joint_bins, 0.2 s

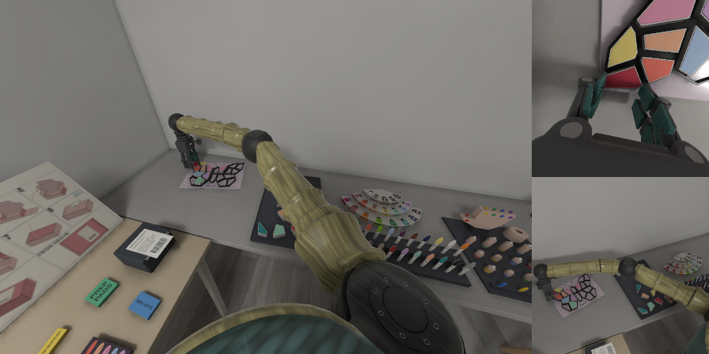R joints 91 21 84 42 -86 -87 -19, 1029 -245 831, 0 -1 -100, -64 77 -1, 54. Torso joints 530. Base. Head -39 39. Camera 117 -54 1391, 61 -49 -62, -62 -78 0

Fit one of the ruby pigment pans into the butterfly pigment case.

128 128 128 128 128 128 128 147 128 128 128 128 128 128
